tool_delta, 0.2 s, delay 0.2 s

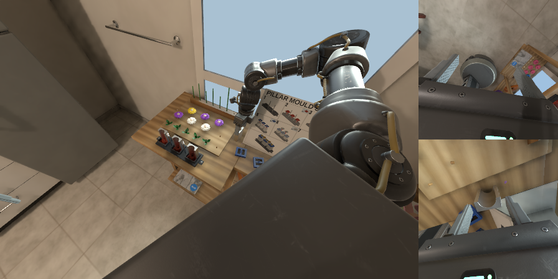R 166 562 482, 0 100 0, 62 0 78, 66. L -605 448 40, 0 100 0, 24 0 97, 110. Base. Head -34 54. Camera 650, 0 81 59, 100 0 0

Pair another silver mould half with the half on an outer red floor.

R501500516501501500470 L500500500 B500500500
